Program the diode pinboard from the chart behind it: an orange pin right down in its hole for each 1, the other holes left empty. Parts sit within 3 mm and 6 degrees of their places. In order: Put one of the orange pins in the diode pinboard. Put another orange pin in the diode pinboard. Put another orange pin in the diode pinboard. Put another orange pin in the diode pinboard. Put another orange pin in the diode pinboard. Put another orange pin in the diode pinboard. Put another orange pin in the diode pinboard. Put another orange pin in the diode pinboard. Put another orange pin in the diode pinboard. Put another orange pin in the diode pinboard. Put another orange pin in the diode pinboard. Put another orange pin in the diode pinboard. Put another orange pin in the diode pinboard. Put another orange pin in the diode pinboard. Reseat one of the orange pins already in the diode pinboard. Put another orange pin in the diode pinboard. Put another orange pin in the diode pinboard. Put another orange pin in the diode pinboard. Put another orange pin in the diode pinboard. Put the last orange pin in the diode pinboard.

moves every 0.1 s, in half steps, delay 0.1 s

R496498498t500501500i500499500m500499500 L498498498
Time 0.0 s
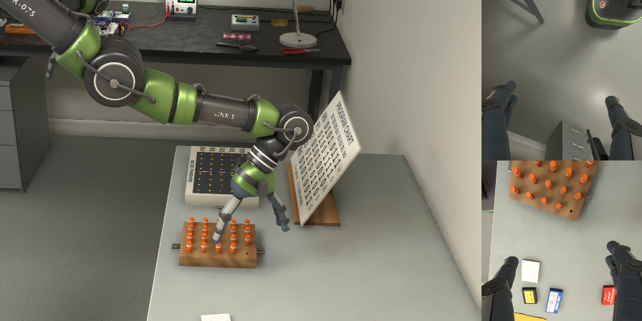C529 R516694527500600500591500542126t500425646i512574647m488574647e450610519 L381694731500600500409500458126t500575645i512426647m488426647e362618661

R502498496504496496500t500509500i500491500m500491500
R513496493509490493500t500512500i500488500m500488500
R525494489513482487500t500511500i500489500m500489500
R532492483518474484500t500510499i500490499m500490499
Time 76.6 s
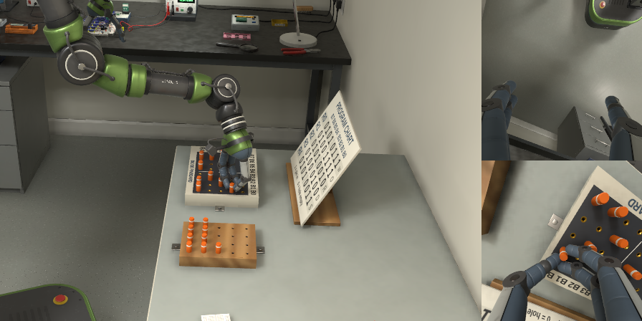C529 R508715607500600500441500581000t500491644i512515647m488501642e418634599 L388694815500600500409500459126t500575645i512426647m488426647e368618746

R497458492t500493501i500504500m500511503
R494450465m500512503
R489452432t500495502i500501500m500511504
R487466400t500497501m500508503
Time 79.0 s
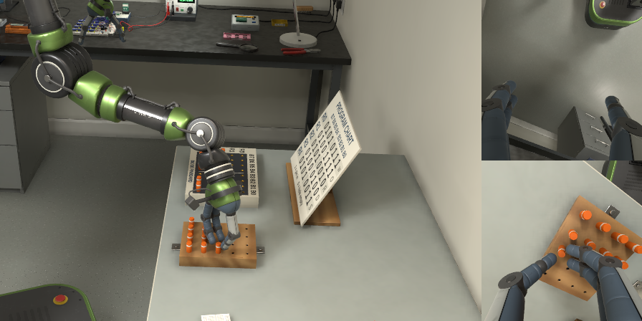C529 R501714545500600500441500581012t500485645i512514647m488514647e411635585 L388694815500600500409500459126t500575645i512426647m488426647e368618746

Rt500505498i500495498m500495498
R498504498t500502500i500498500m500498500
R498500498t500504499i500496499m500497499
R498492498t500507497i500493497m500495498
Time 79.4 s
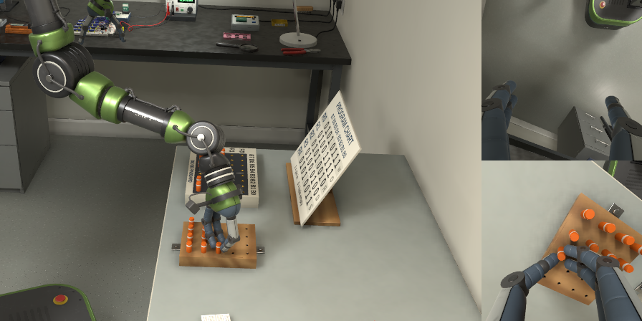C529 R501716545500600500441500581006t500488645i512512647m488510646e412635585 L388694815500600500409500459126t500575645i512426647m488426647e368618746

R498480498t500509496i500491496m500494497
R498460500t500507497i500492497m500496498
R498444502t500508497i500490497m500496499
R502432520t500515493i500484493m500491497
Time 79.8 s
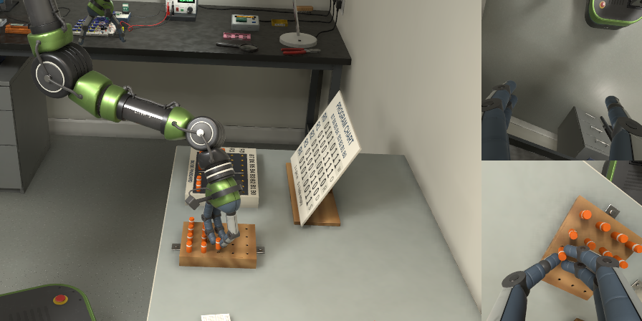C529 R501712545500600500441500581001t500490644i512511647m488505644e411636585 L388694815500600500409500459126t500575645i512426647m488426647e368618746

R503434545t500520489i500478489m500487494
R506450577i500477488
R509470604i500475488m500491495
R511488618
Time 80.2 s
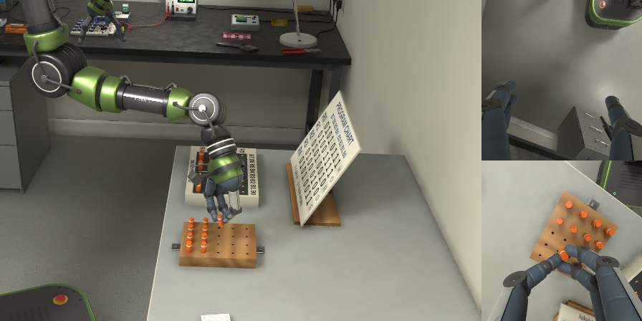C529 R502702553500600500441500581000t500493642i512512647m488499642e408636587 L388694815500600500409500459126t500575645i512426647m488426647e368618746

R511496624t500517491
R511500624i500475487
R511500624
R513500624
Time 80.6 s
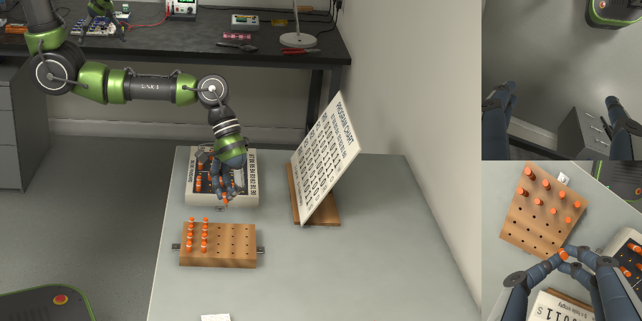C529 R504701575500600499441500581000t500493642i512512647m488499642e407637591 L388694815500600500409500459126t500575645i512426647m488426647e368618746

R513498624
R513500624
R511502622
R510512614
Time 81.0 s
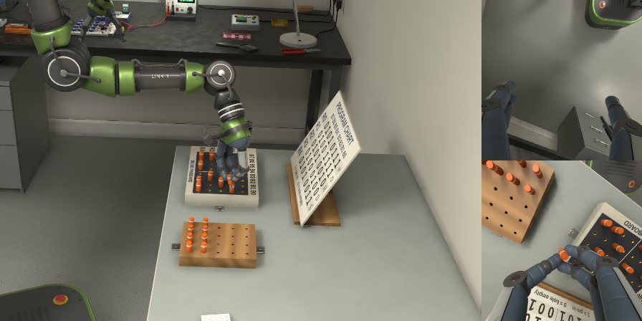C529 R506701596500600499441500581000t500493642i512512647m488499642e410636595 L388694815500600500409500459126t500575645i512426647m488426647e368618746

R509524600
R507532569
R504532539t500516492i500474486
R500524514
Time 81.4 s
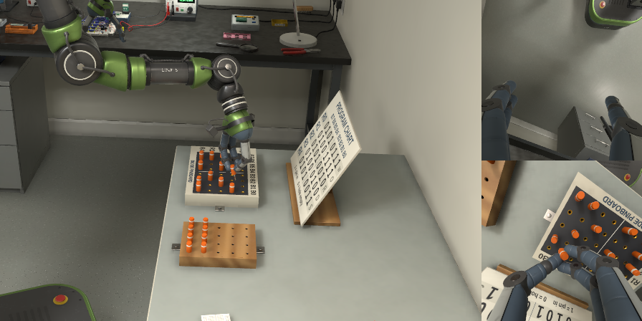C529 R508705613500600499441500581000t500493642i512512647m488499642e416634600 L388694815500600500409500459126t500575645i512426647m488426647e368618746

hold
hold
hold
R490506501
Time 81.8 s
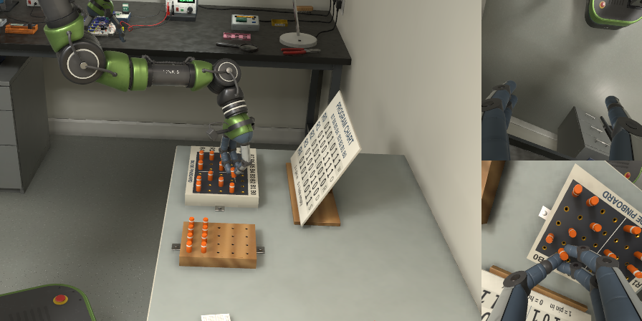C529 R508708614500600500441500581000t500493643i512512647m488499642e417634601 L388694815500600500409500459126t500575645i512426647m488426647e368618746

R483514504
R483520504
R490522501
R500524496
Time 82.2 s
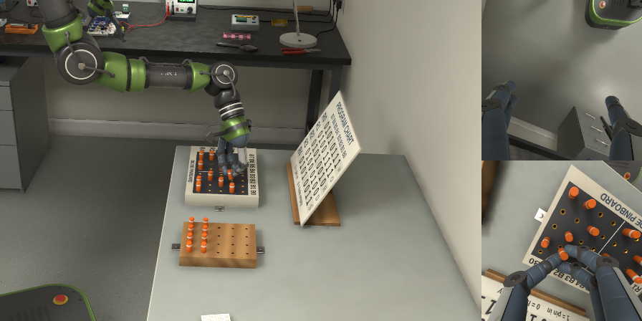C529 R506710615500600500441500581000t500493643i512512647m488499642e416634601 L388694815500600500409500459126t500575645i512426647m488426647e368618746

R507528495
R509530493i500473485
R507536493
R503532494
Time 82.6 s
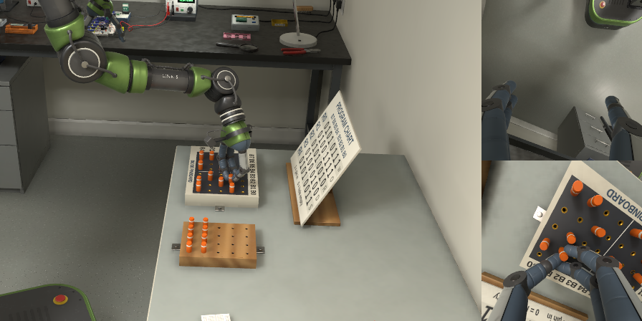C529 R507714614500600500441500581000t500493643i512511646m488499642e418633602 L387694815500600500409500458126t500575645i512426647m488426647e368618746

Rt500512494i500480490m500494497
R498510496t500504498i500493498m500498499
R498504496t500499500i500501501m500501500
R498498496t500499500i500502501m500503500
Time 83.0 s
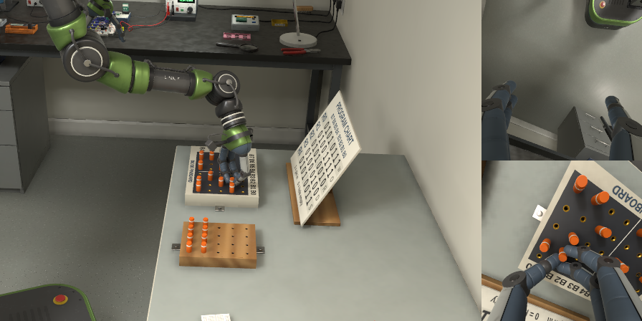C529 R508715614500600500441500580000t500491643i512512645m488499642e420633602 L387694815500600500409500459126t500575645i512426647m488426647e368618746

R496490496t500498500i500503501m500504500
R496470496t500497500i500504500m500505500
R493452489t500493501i500504500m500511503
R484446458t500492502m500512504
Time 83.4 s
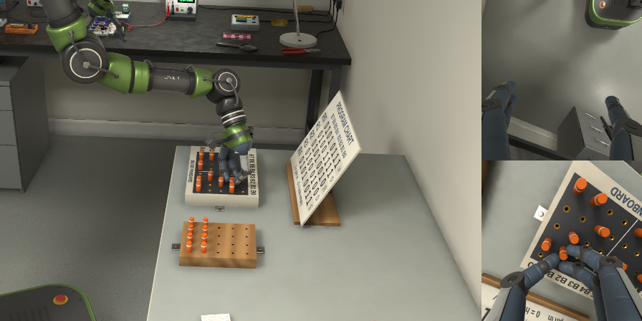C529 R508713614500600500441500581004t500488643i512516647m488503642e418633602 L388694815500600500409500459126t500575645i512426647m488426647e368618746

R470454420t500495502i500501500m500511504
R462470387t500497501m500508502
R458484371m500505501
R456496365m500503501
